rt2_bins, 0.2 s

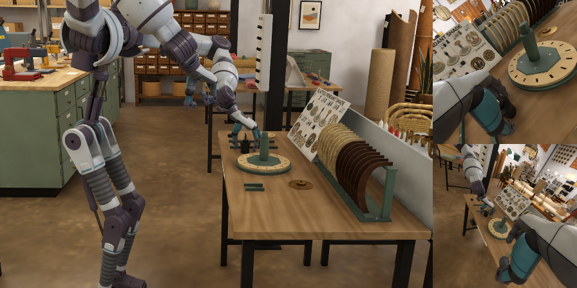R 522 -363 1124, -8 10 -99, 61 79 3, 23, tips 24 28 133, 25 88 135, 9 54 92. L 622 105 851, 0 0 -100, -100 1 0, 65, tips 21 -15 154, 34 -101 155, 9 -101 154. Base. Camera 880 -1812 1437, -19 94 -29, 98 21 2

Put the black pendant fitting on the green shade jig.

0 128 128 128 128 128 128 205 128 128 128 128 128 128 128 128 128 128 128 128 128 128 128 136 128 124 128 128 131 128 128 131 128 128 128 128
